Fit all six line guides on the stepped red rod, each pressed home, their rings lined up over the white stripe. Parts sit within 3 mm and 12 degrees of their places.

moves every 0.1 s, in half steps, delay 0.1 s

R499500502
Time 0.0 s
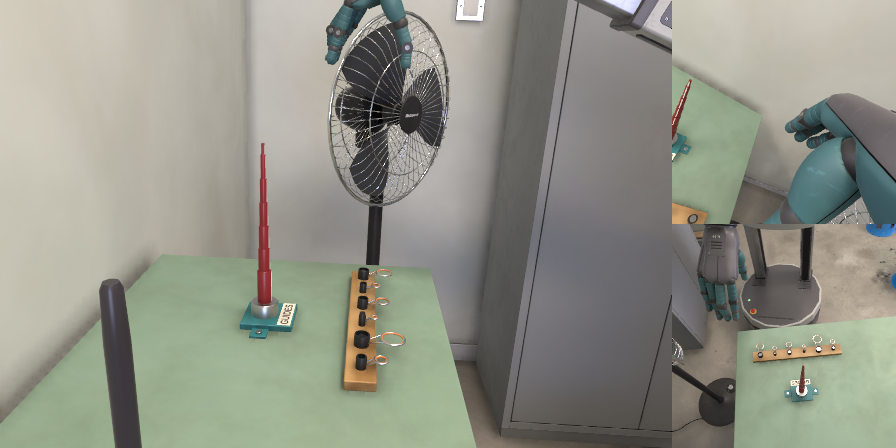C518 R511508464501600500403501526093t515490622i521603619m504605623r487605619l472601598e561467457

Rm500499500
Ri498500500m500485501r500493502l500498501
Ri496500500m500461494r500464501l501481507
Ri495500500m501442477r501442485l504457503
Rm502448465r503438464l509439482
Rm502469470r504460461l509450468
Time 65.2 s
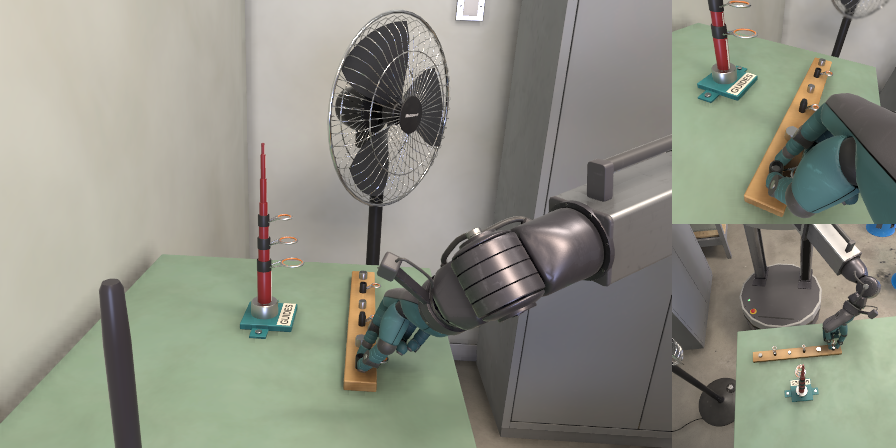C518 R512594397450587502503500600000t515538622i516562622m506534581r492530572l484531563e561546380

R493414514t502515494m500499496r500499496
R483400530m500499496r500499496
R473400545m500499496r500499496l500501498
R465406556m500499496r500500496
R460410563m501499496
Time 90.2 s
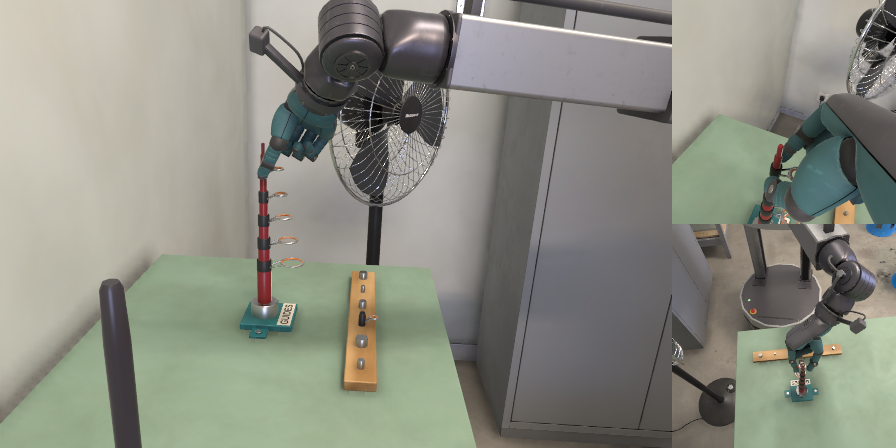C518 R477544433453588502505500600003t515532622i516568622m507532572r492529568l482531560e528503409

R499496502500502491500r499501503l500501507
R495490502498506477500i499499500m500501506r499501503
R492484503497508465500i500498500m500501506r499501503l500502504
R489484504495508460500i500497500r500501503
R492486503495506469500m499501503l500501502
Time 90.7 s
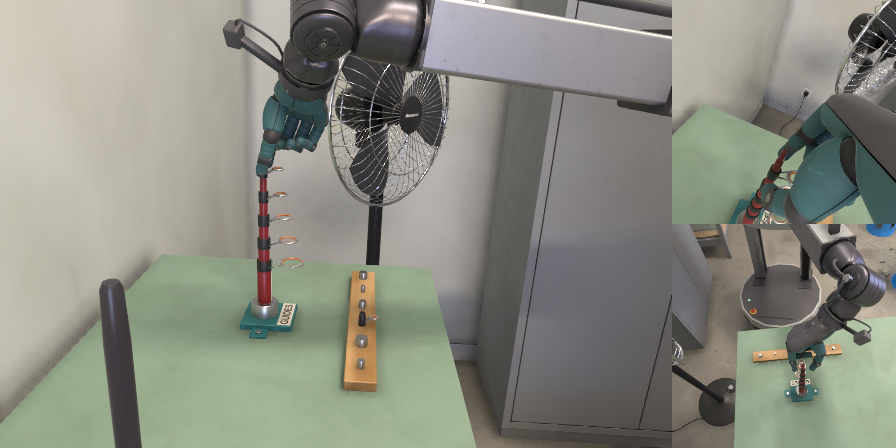C518 R477542433469595503509500600010t515527622i515570623m507534584r491531575l482532568e520498408

R495492502499504484500i500498500m499501502r500500502l500501502
R500498504500502496500m500502502
R501500503
Rm500501501l501500501
Rt500504500i500496500
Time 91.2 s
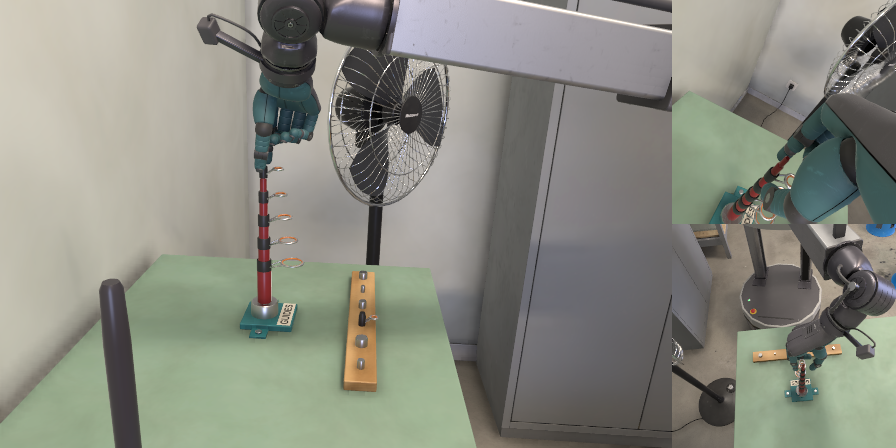C518 R477541433479598502511500599010t515527622i515568623m506536587r491532578l481533570e512494408

Rt500505500i501494499
Rt500505500
R501500503t500505500
Rt500505500i500501500
Rt500505500i499503501
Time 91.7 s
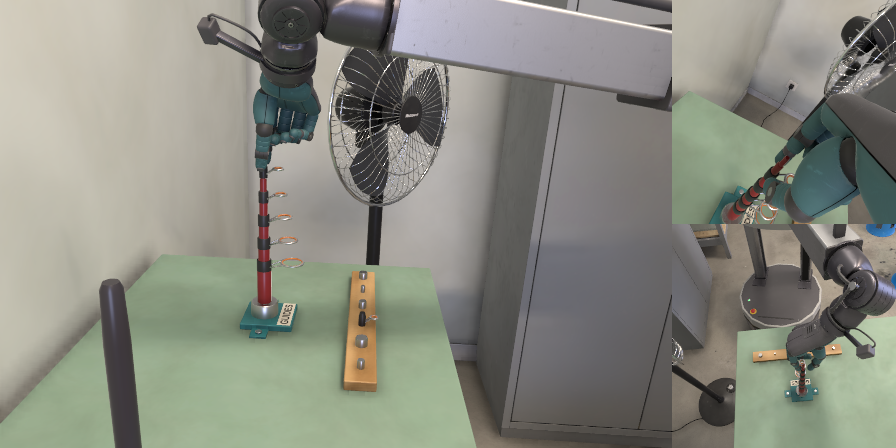C518 R477541433479598502511500599001t515533622i516562622m506536587r491532578l482532570e512495408

Rt500504500
Rt500505500
Rt500505500i500498500
Rt500505500i501496500
Rt500505499i501495499
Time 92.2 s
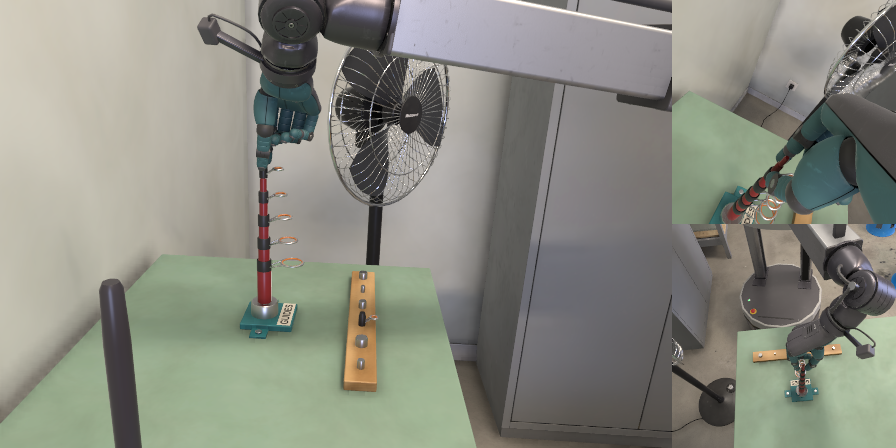C518 R477541433479598502511500599000t515539623i516564622m506537587r491532578l482532570e512495408

Rt500500499i501495499
hold
Rt500502499i499506501
Rt501512495i500497499m500499497r500499497l501500499
Rt501518493i501490498m500498496r500499496l501499496
Rt502519492i502485496m500498496r500499496l502499496
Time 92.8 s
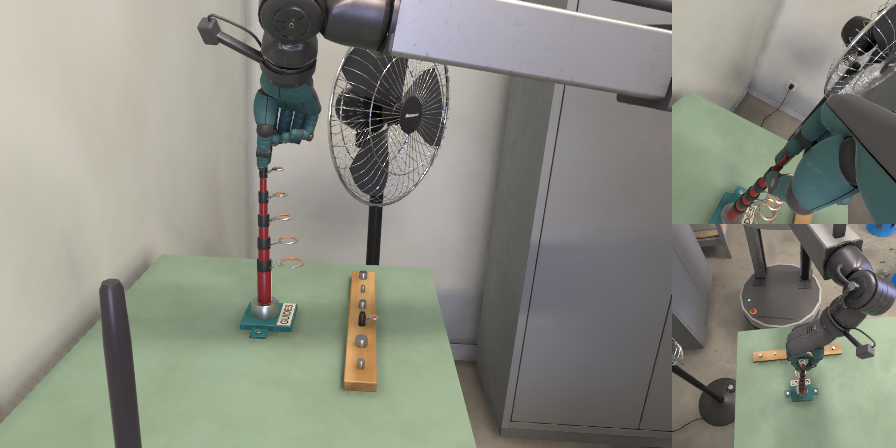C518 R477541433479598502511500599000t515540622i516562622m506537587r491531578l482532570e512495408

Rt502520490i502485495m501498496r500499496l502499496
Rt503521490i503484495m501498496r500499496l502500496
Rt503522489m500498496r500499496l501499496
Rt503524487i503482493m500498496r500499496l501499496
Rt504526486i503480492m500498496r500499496l500499496
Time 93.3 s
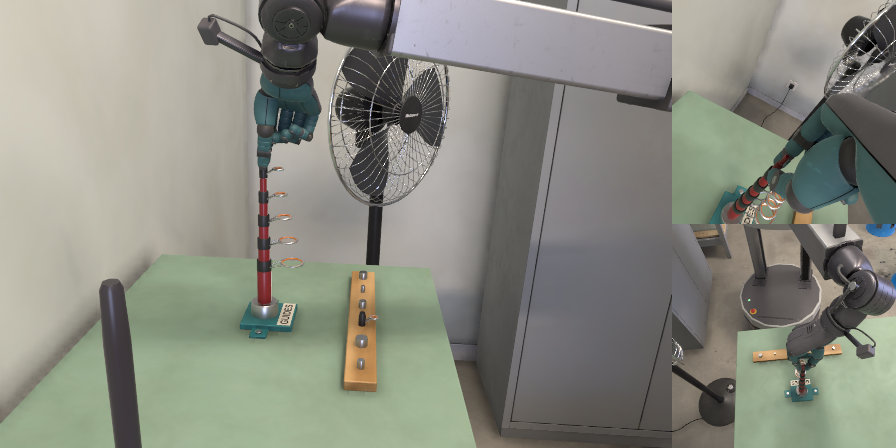C518 R477541433479598502511500599000t515542621i517559622m506536583r492530573l484531563e512495408

Rt504530485i504477491m500498496r500499496
Rm500499496r500499496l500500498
Rm500499496r500499496l501501498
hold
Ri504476490m501499496r500500496l500501499
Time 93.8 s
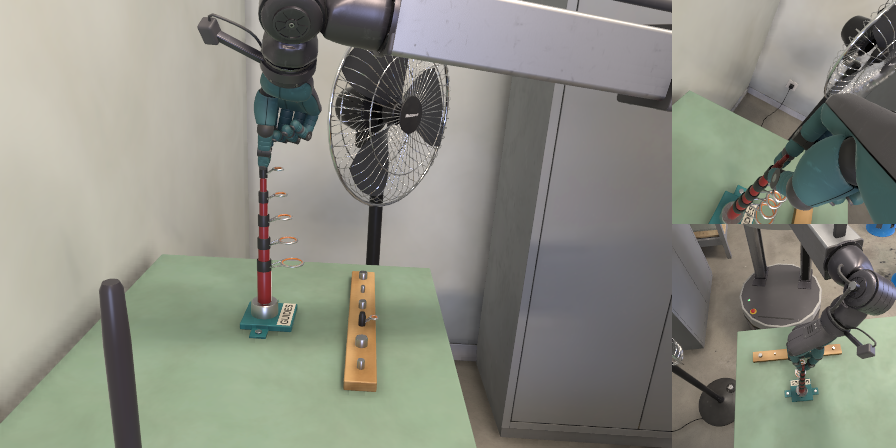C518 R477541432479598502511500599000t515543622i516559622m506536580r492528567l484531558e512495408

hold
hold
Ri503476490m500499496r500501498
R497500505
hold
Rt505529484m500499496r500500498l501500500
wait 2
R497506501m501499497
R498512499
R496516498
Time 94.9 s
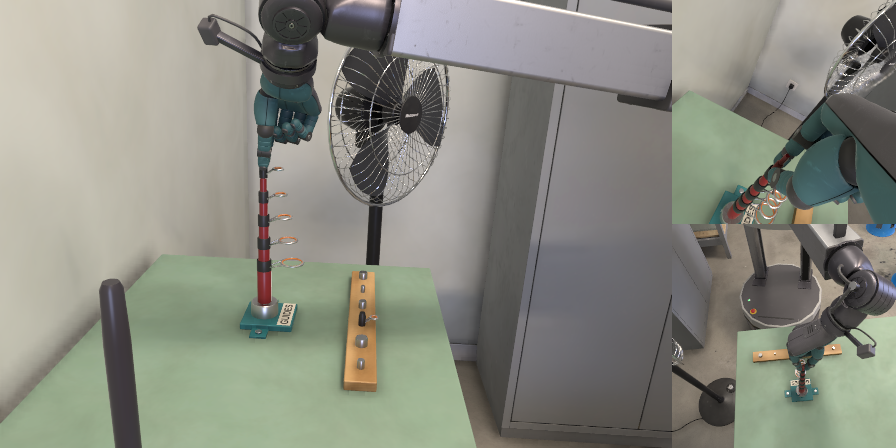C518 R477541432479598502511500599000t515544622i517559622m507535573r492529564l483531556e512495408

R496520500m500498498
R496520500
hold
Rt503527485m500499497
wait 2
R496524500
R496528498
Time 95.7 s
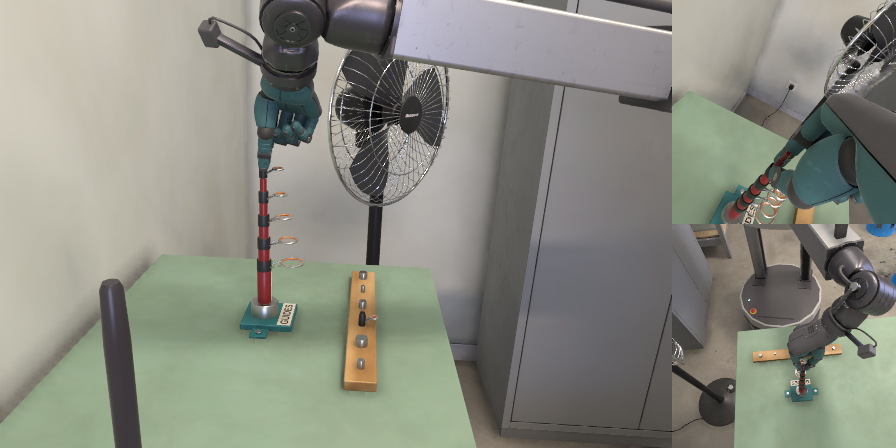C518 R477542432479598503512500599000t515545621i517560622m507534572r492529564l483531556e512496407

R495530497
R493534496
Rt505520490i503480493m501499499
Rt505520489i503479492l500500502
Rt504514493i503484495m501499500r499501500
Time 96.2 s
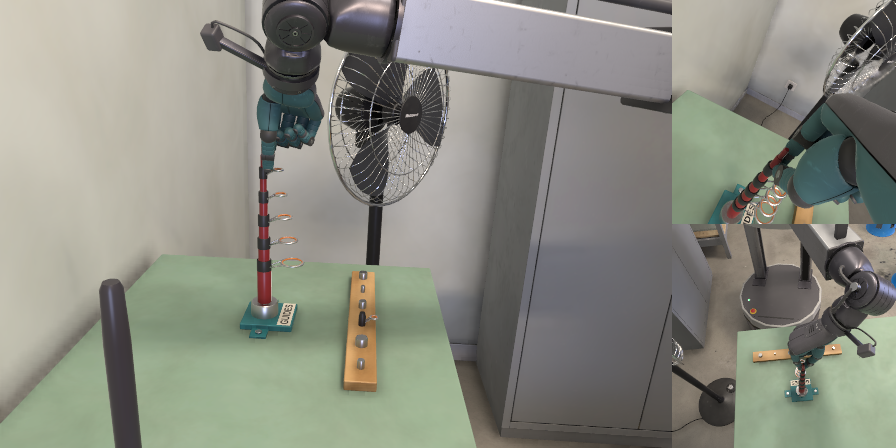C518 R478542432479598503512499599000t514549619i516559622m506534572r492529564l483531556e512497407

Rt502509497i500489497m500499502r499501501l501500503
R489528499t502504499i495494498l501500502
R493518501t503501500i501496499m500500501r500500499l501500500
R493504505t503500501i505497500m501500500l500500499
R496492509t503500500i504497500
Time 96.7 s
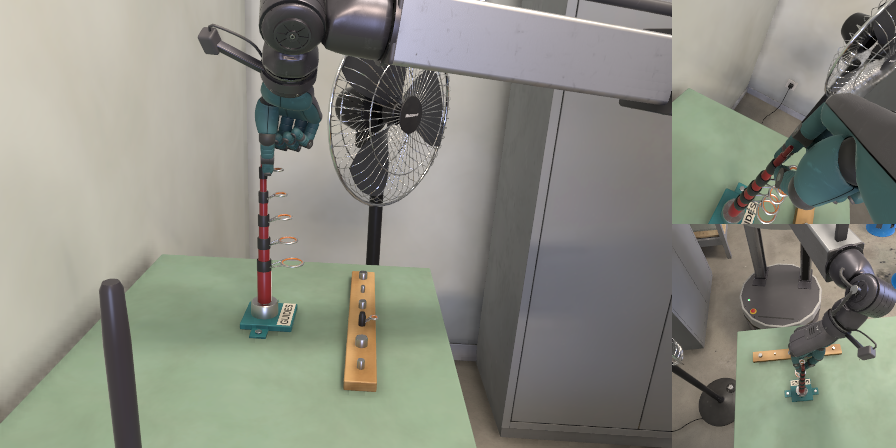C518 R477543432479598503512500599000t511547620i519565623m506534572r492529565l483531558e512497407

R498484508
R499486506t505502499i501499500
R499492506t504500499i500503501m500500501r500499500
Rt504492499i499507501m500501503r500500503l500500502
R498498504t505485499i497509500m500500507l500500508
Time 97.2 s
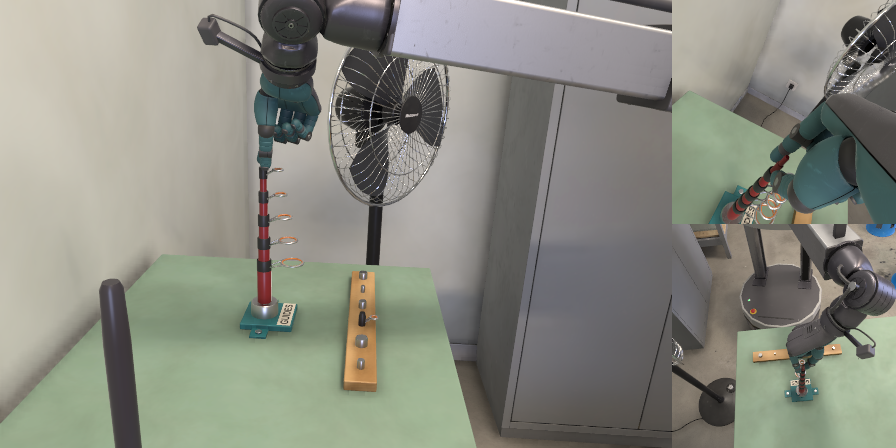C518 R477541433479598502511500599000t512542621i522564623m507534572r492529565l483531557e512495408

Rt504483500i495506500m500502508r499502509l500499508
Rt501489501i496502500m500502508l500500506
Rt499497501i497499499m500502507r499501506
Ri498498500m500501506r500501503l500501502
Ri498498500r500501503l500501502
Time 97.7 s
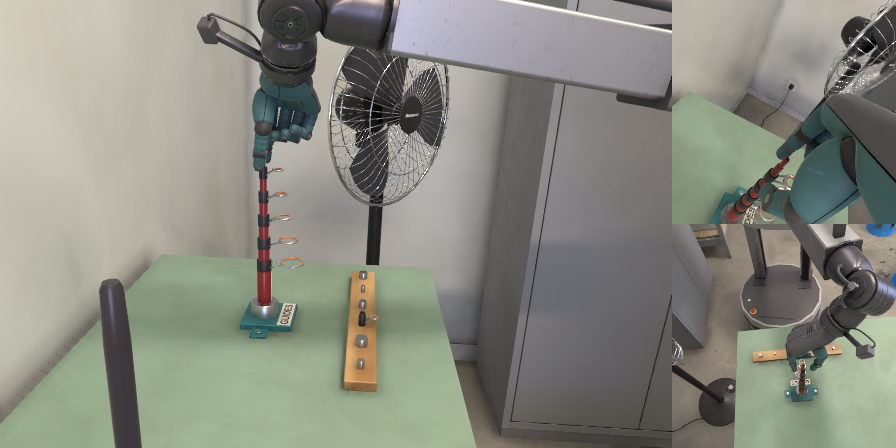C518 R477541433479598502511500599012t516526621i517570623m507536583r491530575l482531565e512494408

Ri499498500m500500503r500501503l500502506
hold
Rt500503500i501495500m499500500r500500501l500501503
R501502503t500501500i500499500m499500500l500500501
R499514502l500500501
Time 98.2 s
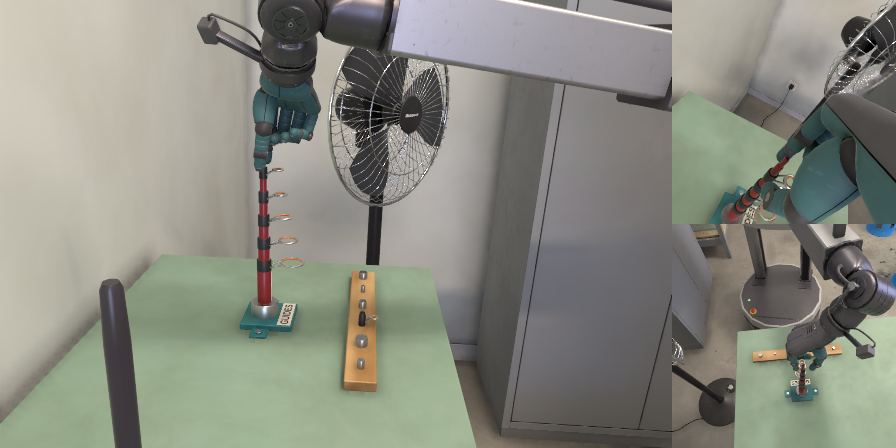C518 R477541433479598502511500599008t516528622i516566623m506536587r491531578l482532570e512494408

R498528504
R498524504m501500500
R501512503
hold
hold
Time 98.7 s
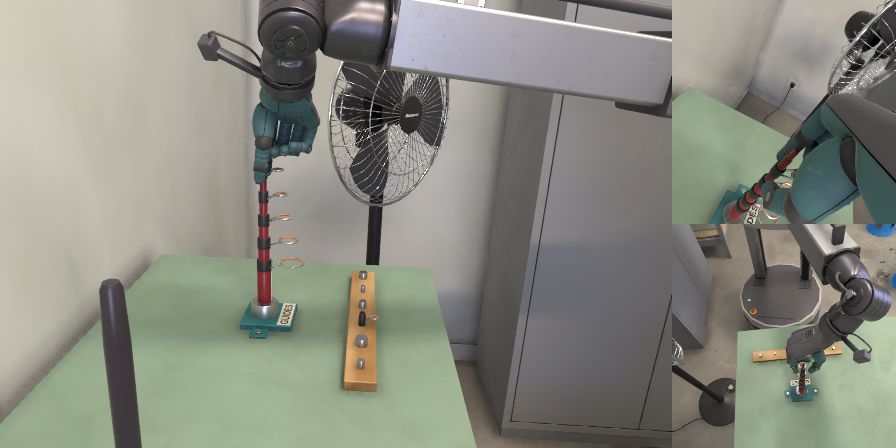C518 R477545433479598502511500599008t516528622i515566623m507536587r491531578l482532570e512498408

hold
Rt499502500i500496499
Rt500504500i501495499
Ri500497499
Rt500504500i500501500
Rt499503501i499503501
Rt499503500i499503501
Rt500504500i500507501
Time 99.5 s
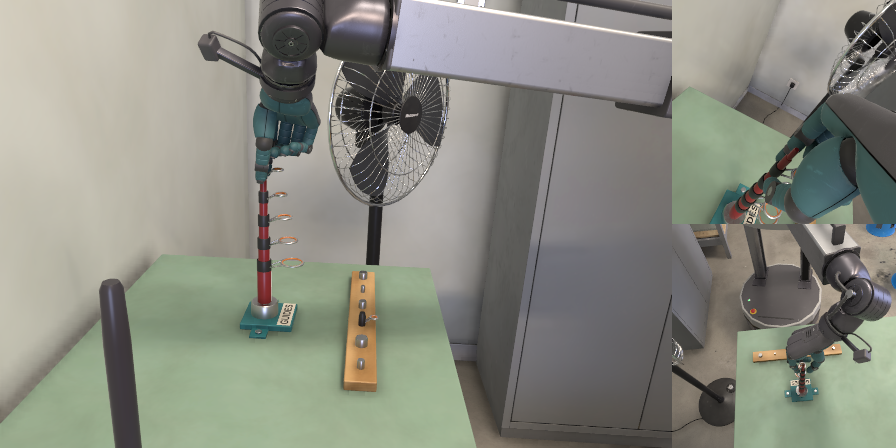C518 R477545433479598502511500599002t515533622i516564622m507536587r491531578l482532570e512498408

Rt500505500
Ri500504500
Rt500502500
Rt500503498i500492499r500500499l501500500
Rt501508496i501487498m500499496r500499496l501500497
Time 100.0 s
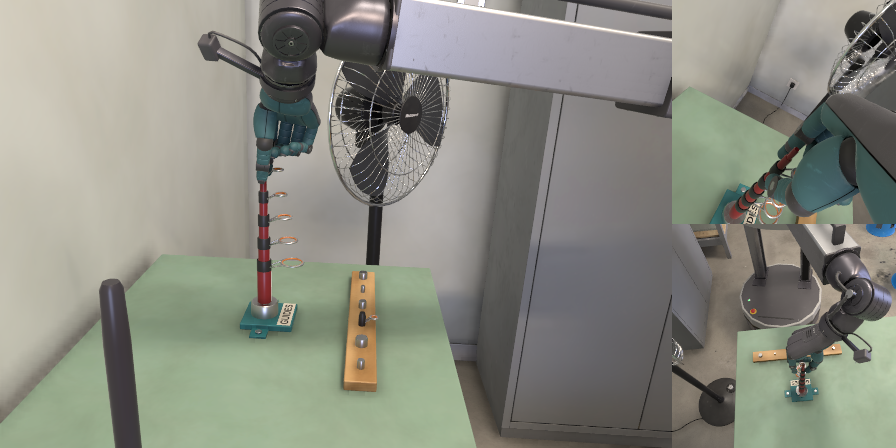C518 R477545433479598502511500599001t515537622i515570623m507536587r491531578l482532570e512498408

Rt502513494i502482497m500498496l502499496
Rt502513494m500498496r500499496
Rm500498496r500499496l502499496
Rt502516495i502488497m500498496r500499496l501499496
Rm500498496r500499496l501499496
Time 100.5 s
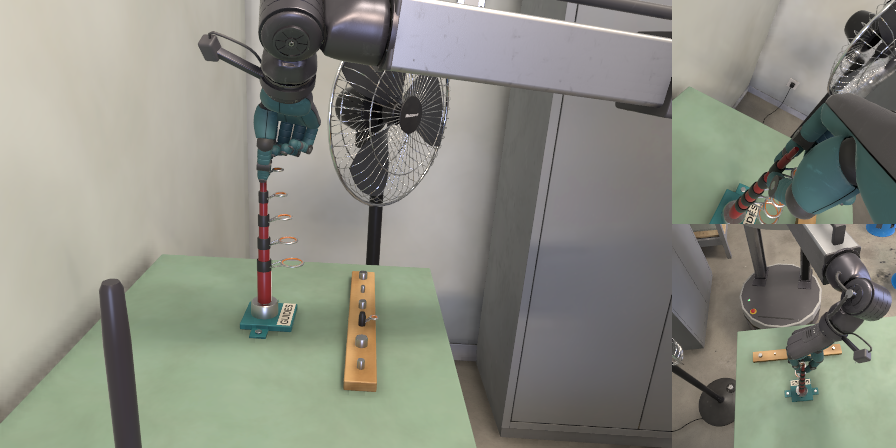C518 R477545433479598502511500599000t515539621i516560622m507534582r492530575l483531566e512498408

Rm500499496r500499496l501499496
Rt503517493m500499496r500499496l501500497
hold
Rm500499496r500499496l500500498
R498498504t503516494m500499496r500499496l500500498
R498496504
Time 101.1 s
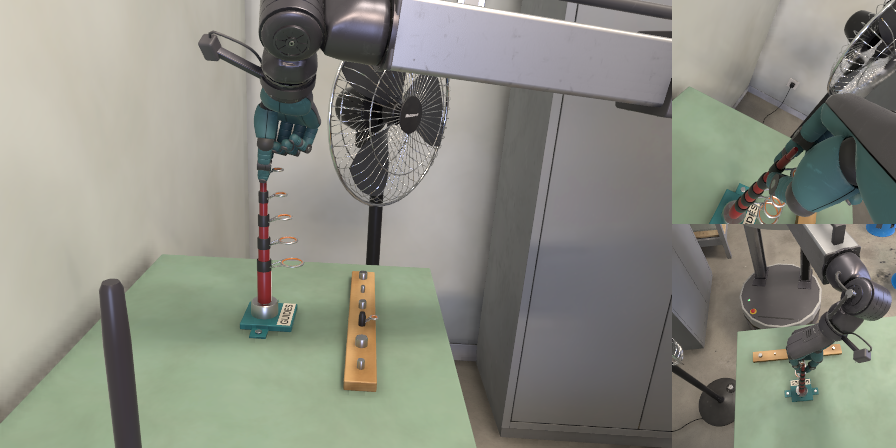C518 R477545433479598502511500599000t514539622i516559622m507533577r492529569l484530559e512498408

R498494504m500499496r500500497l500501499
R499492502
R499490502t504517493m500500496r500501497
hold
hold
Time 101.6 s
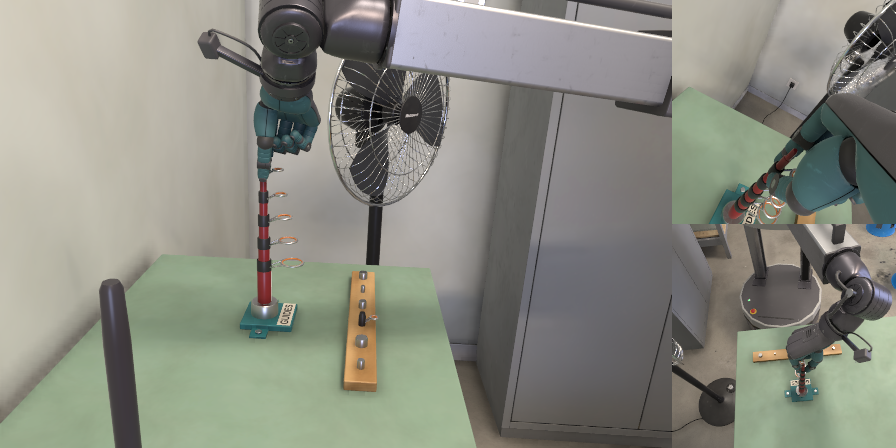C518 R477545433480598502511500599000t514539622i516559622m507532572r492528565l483531557e512498408

R499496502t503513495i501492498
Rt501504498i500497499r500500499
Rt500499500i500501500m500500501r500500501
R498494504
R501490503t500499500
R506486501i500501500
R515480501t501498499i500503500r500500499
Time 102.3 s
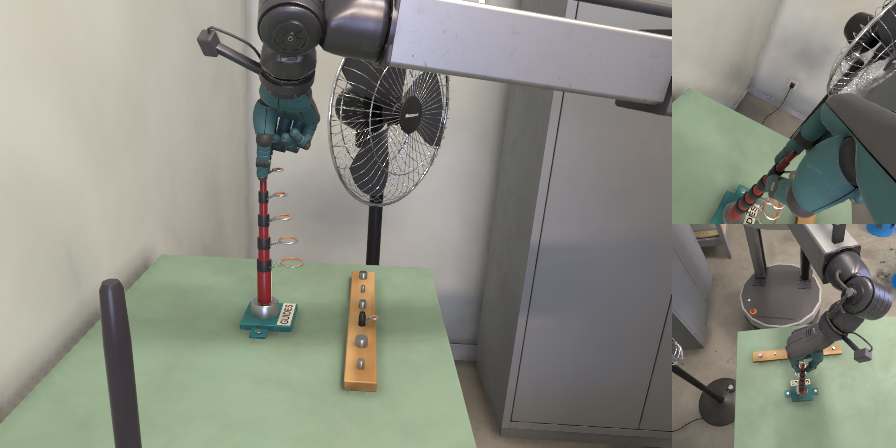C518 R477544433479598502511500599000t514536623i516561622m507533571r492529566l483531557e512497409

R526478502t501493500i499507501m500500504r500500503l500500503
R549484500t501490500i499508501m500501508l500499506
R569498496t500492500i499505500m500501506r499502509l499500508
R578532492502498505500t500496500m500501504l500500505
R575566488501496512500m500501506r499502506l500501503
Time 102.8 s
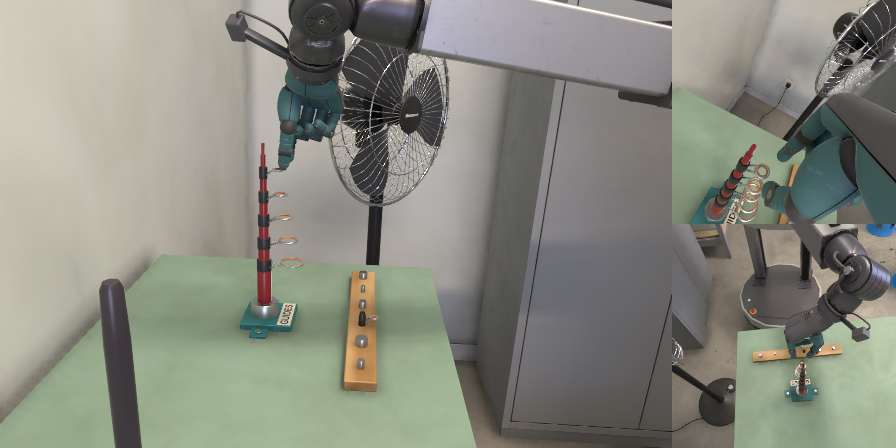C518 R487540432479598502511500599008t515528622i515568623m507533578r492529570l483530562e522494408

R568588485501496516500m500501506r500501504l500502506
R563594485501494521500m500501505r500501503
R562596484501494521500m500501503l500501505
R561596485501494521500m500501502
R557598484501494521500m500501502
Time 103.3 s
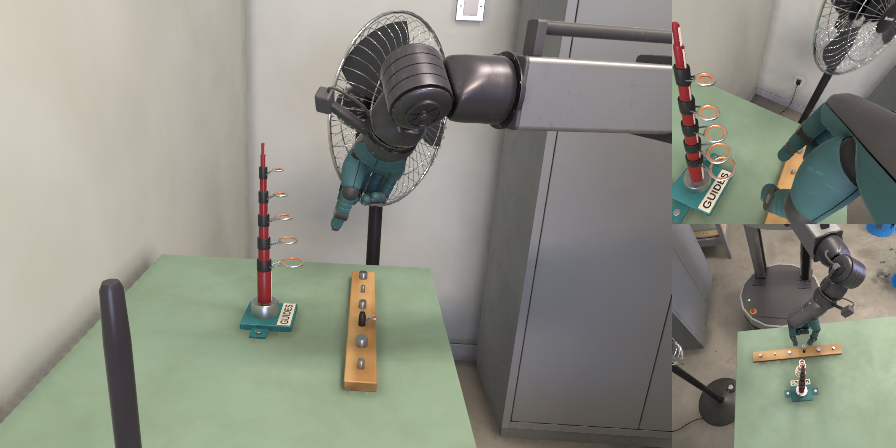C518 R504561428464593502507500600010t515527622i515569623m507535584r491531578l482532569e548515405

R555596485501494521500m500501502
R541586489499496515500
R527574495498498508500
R512554499
R504534500
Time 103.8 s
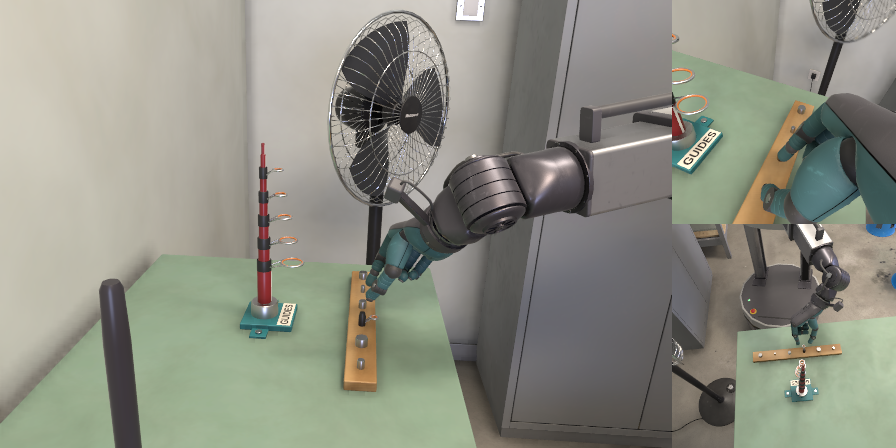C518 R516584425450587501502500600011t515527622i515569623m507536587r491532578l482532570e567538404

R502516501
hold
R499500502
hold
R496502503t500503500i500503501
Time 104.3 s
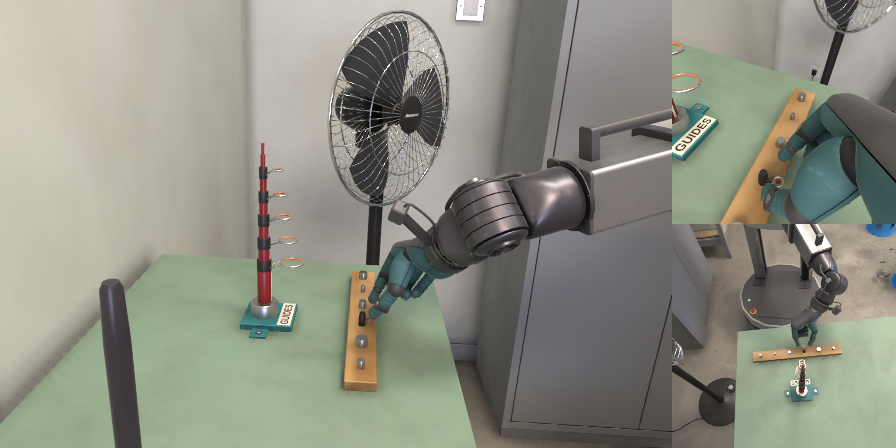C518 R517589424450587501503500600011t515527622i515569623m507536587r491532578l482532570e567541403

R490514502500502500500t500506500i500499501
R483526503500504500500i500497500
R483526503t500505500i500493500
R487520503500502500500t501505499i501494499
R495510502i501495500
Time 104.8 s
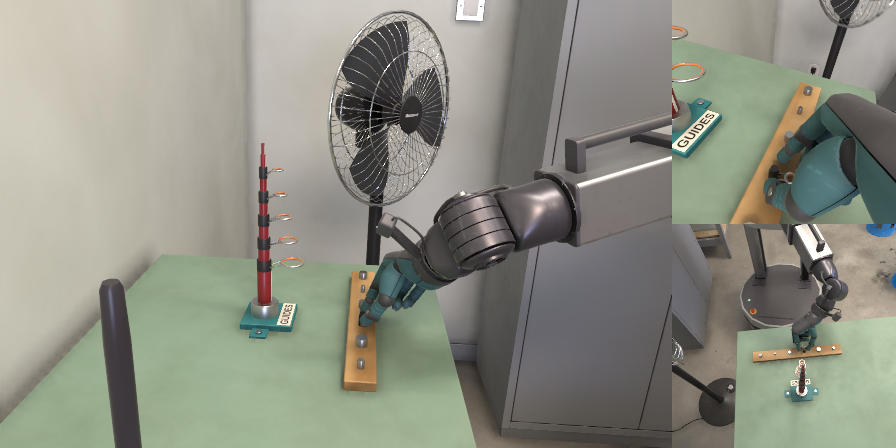C518 R514593425450587502504500600003t515533622i515566623m507536587r491532578l482532570e564545403

R497504501t500504500
Ri500501500
Ri500499500
Rt500499500i500496499
hold
hold
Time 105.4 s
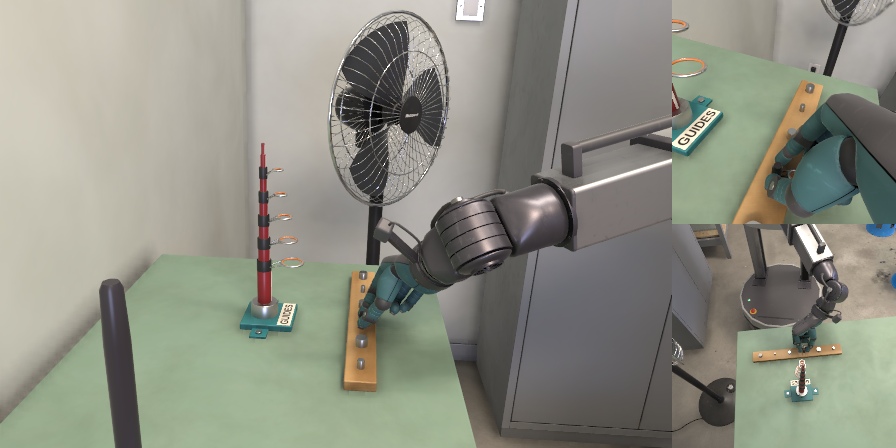C518 R513594425450587502505500600000t515537622i516561622m507536587r491532578l482532570e563546403

Rt500503499i500501500
Rt501509497i501496499m500500498r500499497l500500499
Rt502514495i502490498m500498496r500499496l501499496
Rt502514494i502487496m500498496
Rt501513495m500498496r500499496l502499496
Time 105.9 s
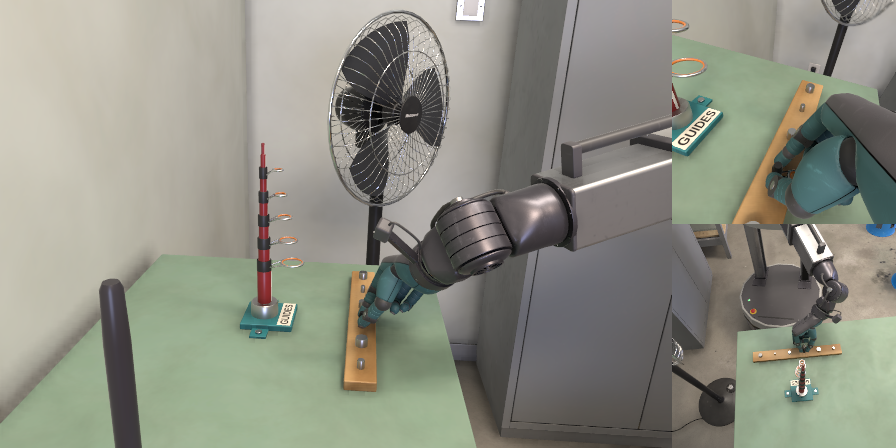C518 R513594425450587502505500600000t515538621i517560622m507536586r491531577l482532568e563546403

Rt501514495i502487496m500498496r500499496l502500496
Rm500498496r500499496l501500496
Rt501508498i501494499m500498496r500499496l501499496
R499492502t500506498i500496499m500499496r500499496l500500497
R499478502m500499496r500499496
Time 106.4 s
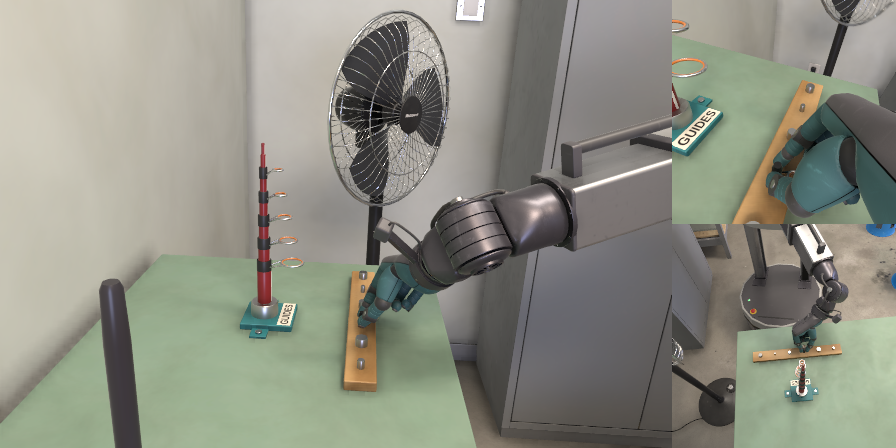C518 R513594425450587502505500600000t515539622i517559622m507534581r492530572l484531562e563546403

R498450504m500499496r500499496
R494424504m500499496r500500497
R485408508
R475402510t501508497i501494498m500500497r500500497
R464402514t501510497i501492498m500500497r500500497l500500499
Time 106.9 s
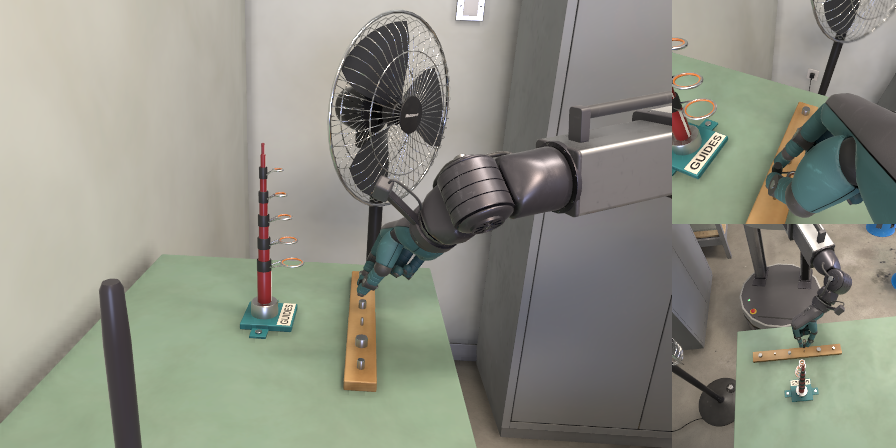C518 R512580425450587502505500600000t515538622i516559622m506532576r492529568l483531559e562534403

R457406514t501511496i501490497m500500496r500500496
R454408517t502512496i502488497l501500499
R454406517t502512495i502486496m500500497r500500497l501500499
R454406517t502511496i502488497
R454408517t502513494i502487496
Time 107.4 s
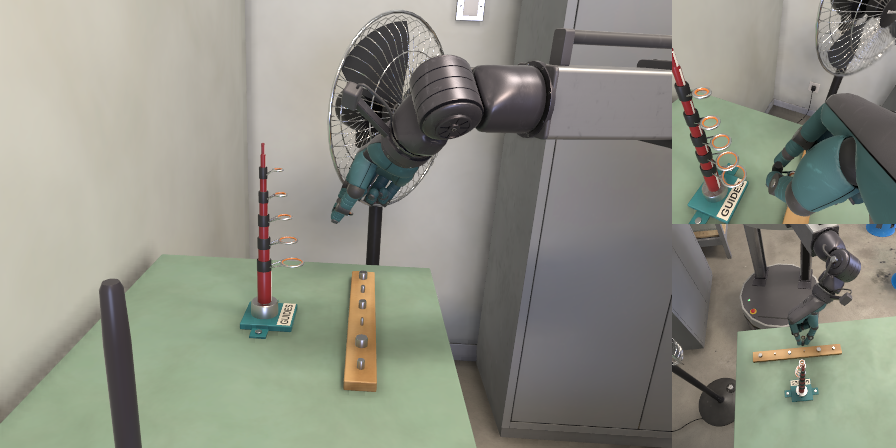C518 R501555428451587502505500600000t515539622i516559622m507533572r492529565l483531557e552513406

R449410517t501514494
R446416518m500500499
R445436513
R449456508
R459474506
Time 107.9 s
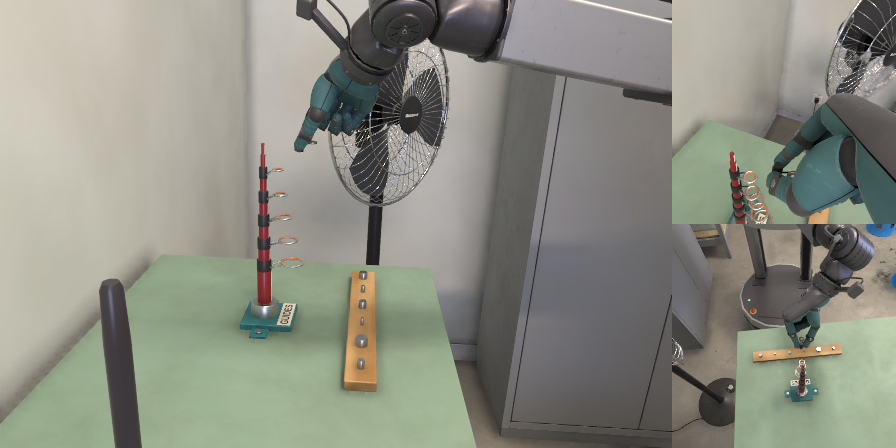C518 R488533432451587502505500600000t515539622i516559622m507533570r492529565l483531557e539494408

R471486505
R485494504
hold
hold
hold
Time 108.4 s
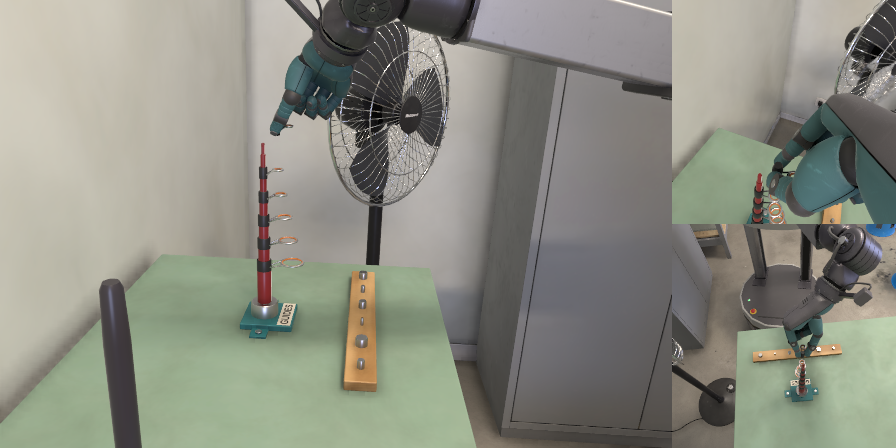C518 R481529433450587502505500600000t515539622i516559622m507533570r492529565l483531557e532491409

R492500503498490499500
R482502505496482498500
R477502506495478497500
R479502505496480496500
R488504505496488498500
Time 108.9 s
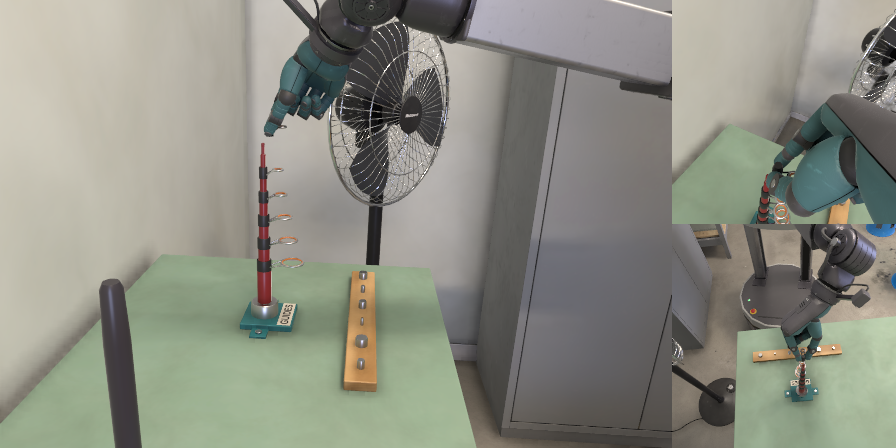C518 R479530433451587495494502600000t515539622i516559622m507533570r492529565l483531557e532490412

R496508504498496499500
R499512502
R499514502
R499512502
R499510502
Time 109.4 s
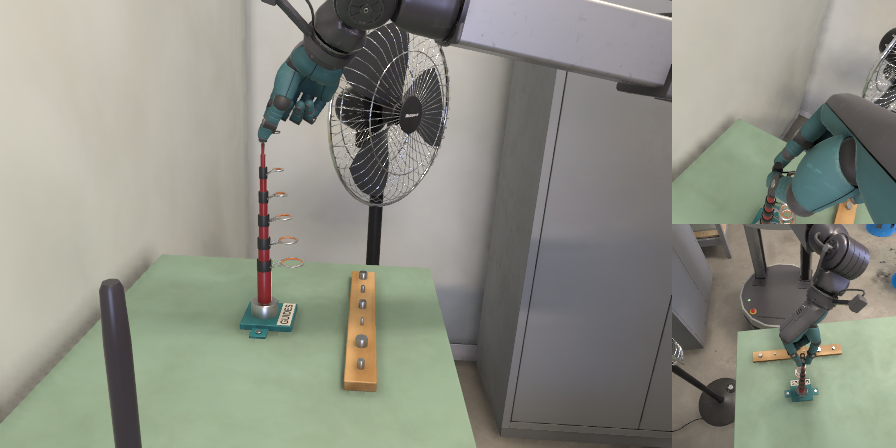C518 R477532433453588492489504599000t515539622i516559622m507533570r492529565l483531557e531492414

hold
hold
R501500503t503514494
hold
hold
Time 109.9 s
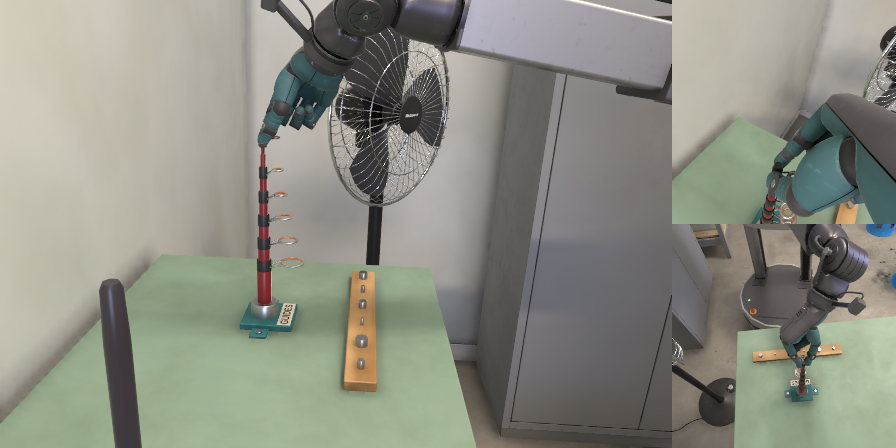C518 R477533433453588492489504599000t515539622i516559622m507533570r492529565l483531557e531493414

hold
R499504502
R499508502500502500500
R499510502t501509497i501491498
R500506500
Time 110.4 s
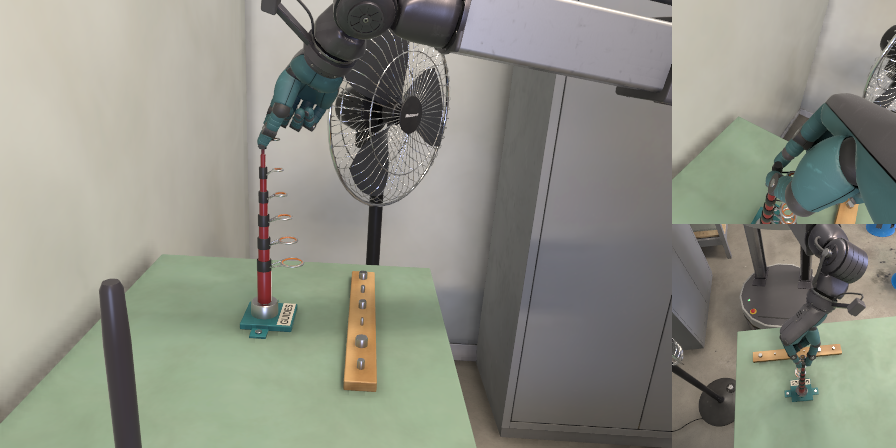C518 R477534433453588492490504599000t516539622i516559622m507533570r492529565l483531557e531494414

hold
R499500502t501507497i501493498
Rt501505498i501495499m500500501l500500502
Rm500500503r499501499
Rt500504499i500496499m500500502r500501500
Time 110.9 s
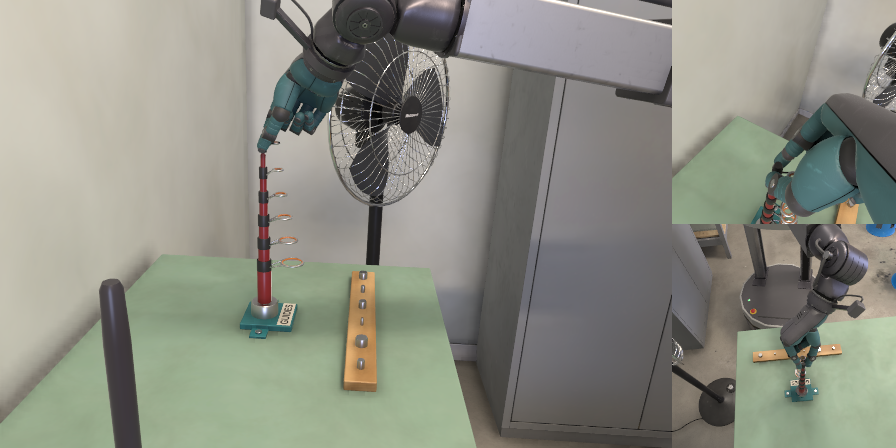C518 R477535433453588492490504599000t516539622i516559622m507533570r492529565l483531557e531494414

Rt500502500i500499500m500500499r500500499l501500500
Rt500499500i499500500r500499500
Ri500501500
hold
Rt500499500i500501500r500500499
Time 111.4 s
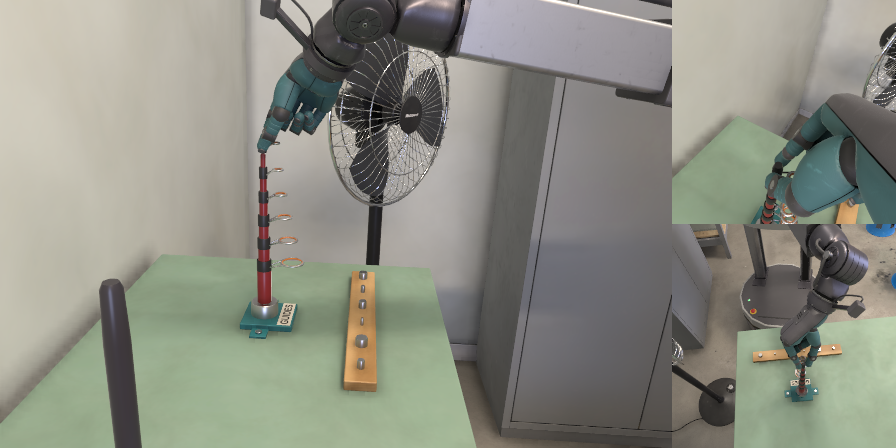C518 R477535433453588492490504599000t515537622i516561622m507533570r492528565l483531557e531494414

Rt500497500i499503501
Rt500492500i499507501m500500504r500500503l500500502
Rt500491500i499508501m500501505l500500505
Ri500504501m500502511r499502507l499501510
Ri500501500m500501506r499502506l499501506
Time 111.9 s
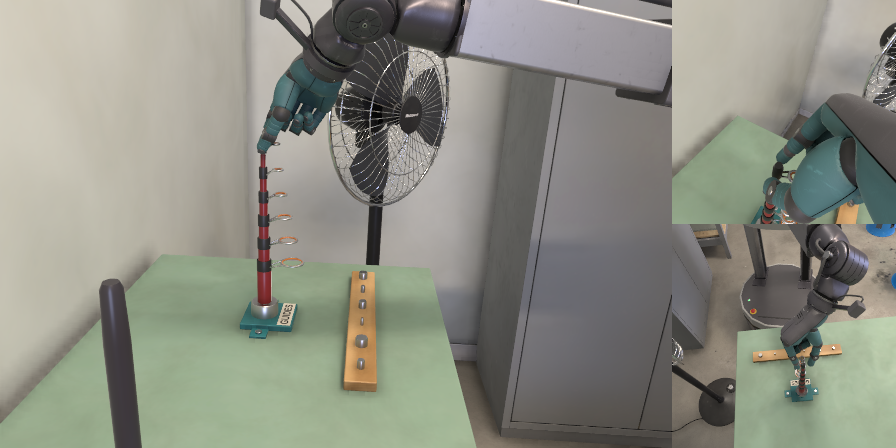C518 R477535433453588492490504599004t515531622i515567623m507533573r492528567l483531559e531494414

Rm500501504r499501505
R499498502500502500500m500501503r500501503l500501502
R498488499501508494500r500501503l500501503
R497478496501514489500m500501503r500501504l500501505
R495474491502518487500m500502505l500501505
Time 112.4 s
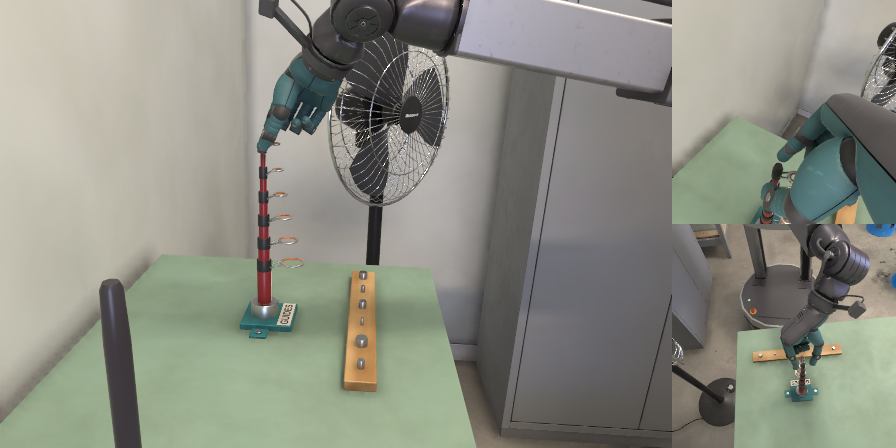C518 R477534433454589493493504600009t515528622i515568623m507535581r492530575l482532566e530493413

R495480488504520487500
R495490484504520487500
R495498479503518486500
hold
R499500497
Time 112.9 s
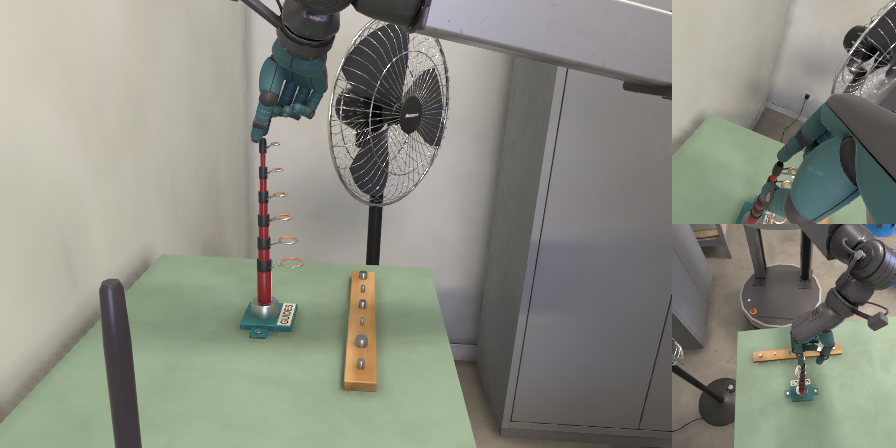C518 R476531429464593503510501600010t515528622i515568623m507537586r491531579l482533570e519488405

R501500503
R499500502500500500500
R499502502
R499508502
R499514502
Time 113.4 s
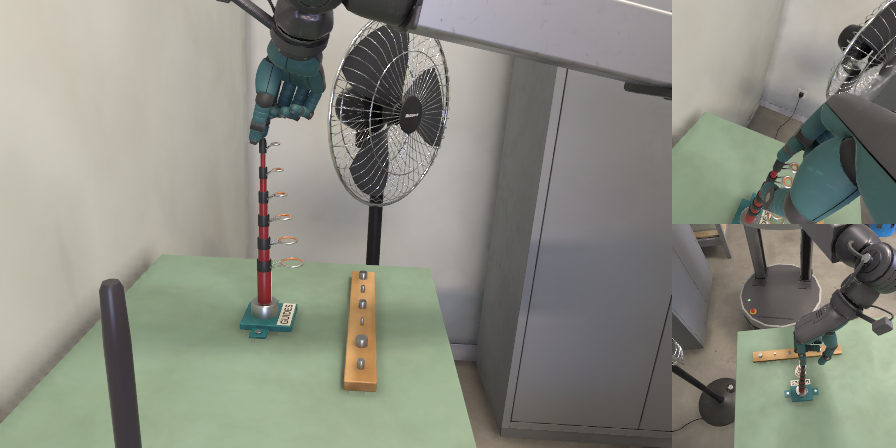C518 R476531428466594504511500599010t515528622i515568623m507537586r491531579l482533570e518488404

R499518502
R497524501
R497528501
R496532500i499501500
R494532499
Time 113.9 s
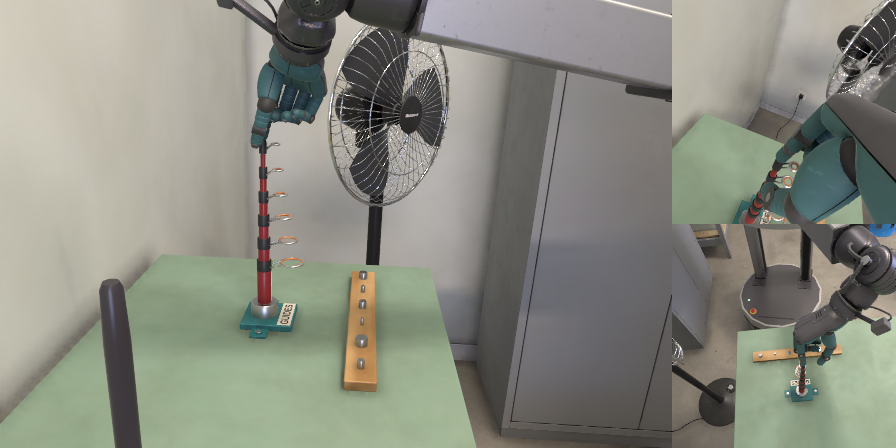C518 R476532429465593505511499599009t515528622i516566623m507537586r491531579l482533570e518490404

R494532499i498502500
Ri498503500
Ri497503500
R494528499
R494518499
R496506498i498504500
R496498498i498504500
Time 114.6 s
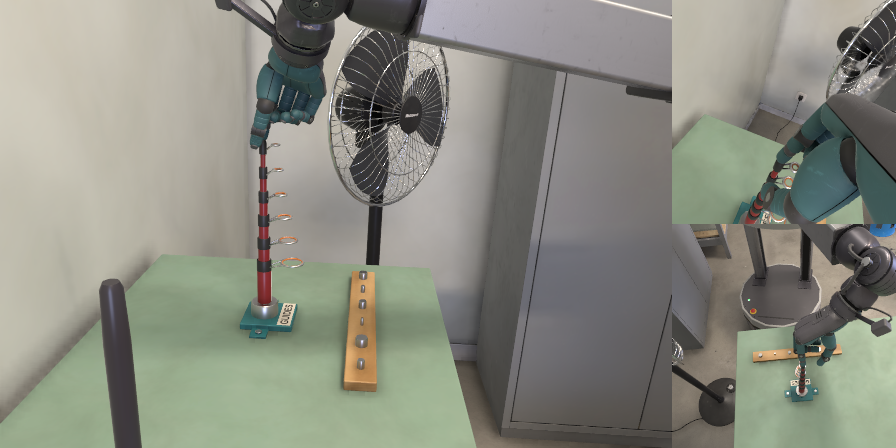C518 R476532429465594506511498599009t515528622i515566623m507537586r491531579l482533570e517490403

R498492504
R503494517496500503500
R506500528499500506500i499500500
R507514526499500506500i500498500
R505528516500500504500
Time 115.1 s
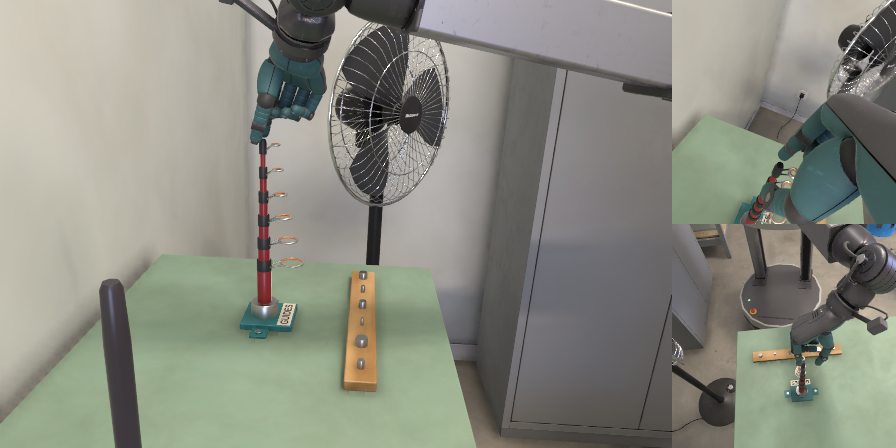C518 R476531431464593504511500599011t515528622i515570623m507537586r491531579l482533570e519489406

R501530507500500504500i500498500
R501520503
R499508502
R499502502
hold
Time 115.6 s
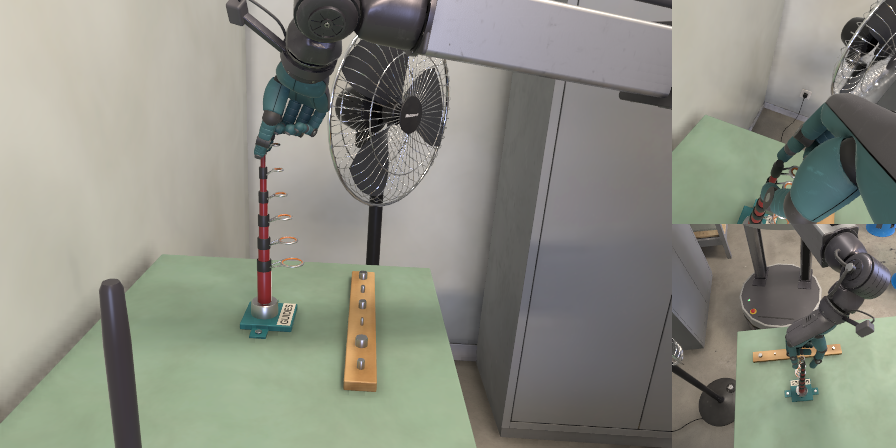C518 R477537433461592504511500599010t515527622i515568623m507537586r491531579l482533570e521494408

hold
R501502503t500503500i501496500
Rt500505500i501494499
hold
Rt500505500
Rt500504500i500501500
